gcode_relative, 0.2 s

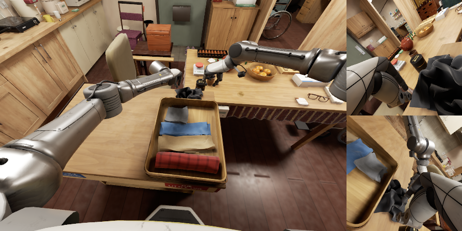R 761 -154 152, 20 -2 -98, 13 99 0, 14, tips 15 29 134, 17 72 135, 7 47 81, -11 43 71. L 872 25 49, 17 -12 -98, -81 56 -21, 0, tips 17 -39 134, 17 -62 136, 7 -47 81, -11 -43 72. Base. Camera 134 4 638, 63 4 -78, 7 -100 0

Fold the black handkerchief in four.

T1 G91 G1 X0.0 Y0.0 Z0.0 A0.0 B0.0 C0.0 S14.2
T2 G91 G1 X0.4 Y-1.0 Z-8.0
